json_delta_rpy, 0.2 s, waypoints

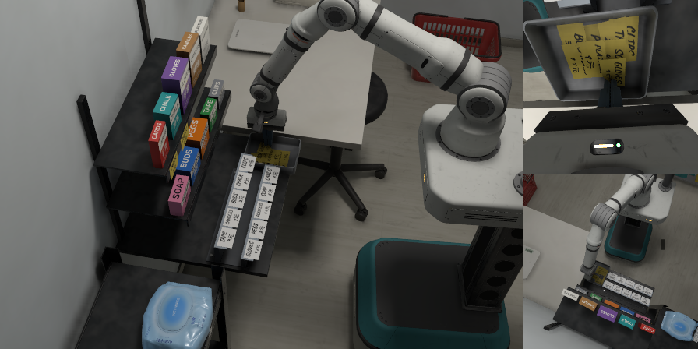R 592 -158 6, -5 -1 -100, 99 -10 -5, 0. Camera 487 1201 1446, 6 -65 -76, -100 -9 0

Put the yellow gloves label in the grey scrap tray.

{"arm": {"position": {"x": -0.8, "y": -0.1, "z": -9.1}, "rotation": {"roll": 0.3, "pitch": 1.6, "yaw": 0.0}, "grip": 0.20}}
